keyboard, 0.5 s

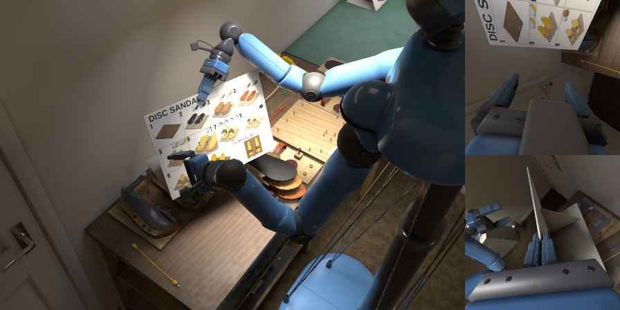R -96 964 1107, -43 62 -66, -44 50 75, 7. L -146 1001 824, -66 57 49, 29 79 -54, 94. Base. Camera 2285, 0 75 67, 100 0 0

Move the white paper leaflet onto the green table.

R> d48 f4 w131 q1 x3
